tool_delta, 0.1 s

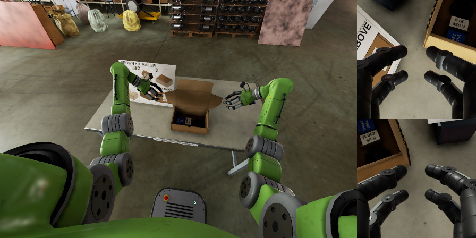R 306 536 513, -59 73 33, 49 0 87, 22, tips 18 -19 146, 18 19 146, -18 19 146, -18 -19 146. L -125 537 580, 67 73 11, 18 -1 -98, 22, tips 18 19 147, 18 -19 146, -18 -19 147, -18 19 147. Base. Camera 711, 0 81 59, 100 0 0

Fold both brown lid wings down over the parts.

R500499499500500500499t500500500i500500500m500500500r500500500 L501502500502500500501i500499500m500500500r500500500 B500500500
